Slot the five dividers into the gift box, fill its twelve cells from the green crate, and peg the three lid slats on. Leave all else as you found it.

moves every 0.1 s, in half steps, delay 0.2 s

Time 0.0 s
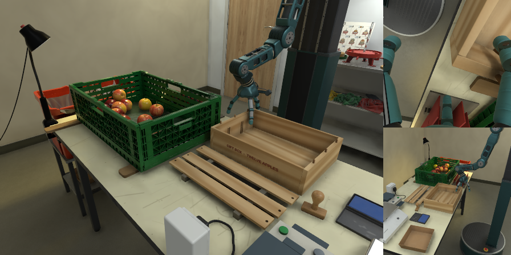C526 R564618519500600500418500443148t500416653i573542653m427542653e600534541

hold
R500494500499500504500
R502486501494500510500
R504476501487500518500
R504466501484500526500
R503460503482500531500
R503458503479500533500
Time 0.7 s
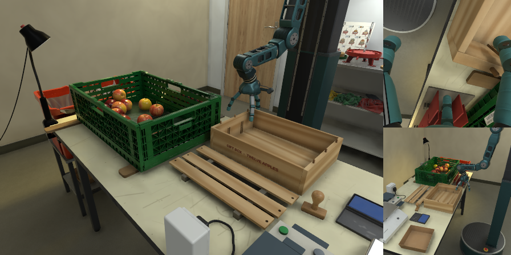C526 R564614519490599493418488444148t500416653i573542653m427542653e607535545

R497456501482508530500t500506500i495497500m505497500
R489454500486518525500t500512500i490494500m510494500
R482452502490532520500t500511500i490494500m510494500
R474450505494544517500t500509500i491495500m509495500
R469452508496550516500t500506500i491495500m509495500
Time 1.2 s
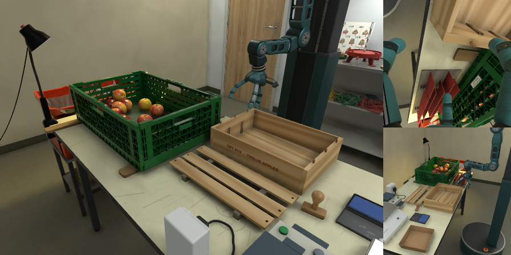C526 R562601519462591482421458456133t500425653i565538653m435538653e624535557

R469454509497552514500t500505500i491495500m509495500
R469456509497552514500t500505500i491495500m509495500
R470458512495552513500t500507500i491495500m509495500
R473456513495552513500t500508500i490494500m510494500
R476456512493552512500t500508500i490494500m510494500
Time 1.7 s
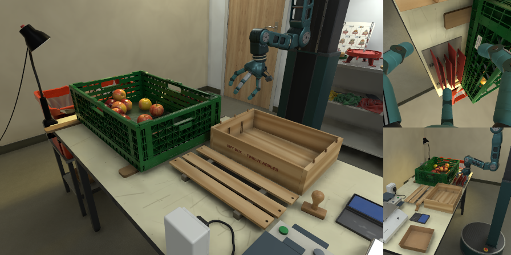C526 R553588522445584501416445498106t500435653i552530653m448530653e625535557

R479456511491550512500t500508500i490494500m510494500
R480456512489550511500t500508500i490494500m510494500
R485454511489552511500t500508500i489494500m511494500
R488454508488552510500t500510500i489494500m511494500
R489456506486550509500t500512500i489494500m511494500
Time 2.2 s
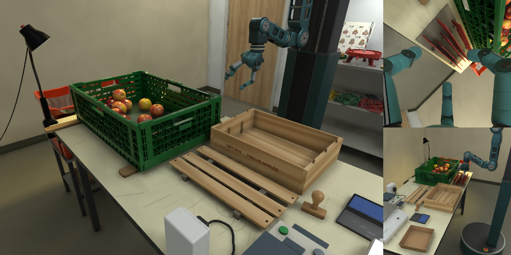C526 R548577526442579521430439537077t500447653i538522653m462522653e622536555

R491456507484550509500t500512500i489493500m511493500
R493454506484552509500t500513499i489493499m511493499
R496454505482552508500t500513499i490494499m510494499
R499456504480550507500t500513500i495497500m505497500
R499456504478550507500t500512500i496498500m504498500
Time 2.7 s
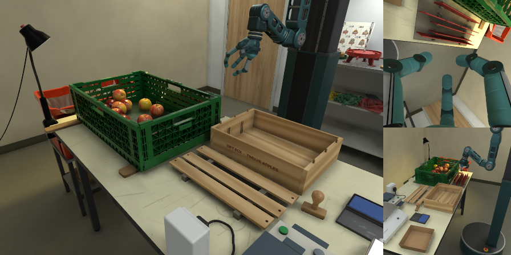C526 R545564528450578537463442573040t500465653i522512653m478512653e618536552

R499456502476552508500t500503500
R501456503476552508500t500508496i486492493m514492493
R503460503476548506500t500503500i499500500m501500500
R502464501478542507500t500505499i495497498m505497498
R502472501483534504500t500512495i488493492m512493492
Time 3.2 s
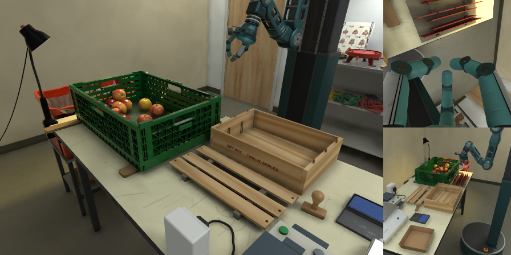C526 R545551529465585540512462592010t500481651i509505650m491505650e612536549

R502480501489522502500t500499501i503502502m497502502
R500490500493512502500t500497503i508505504m492505504
R500498500
hold
hold
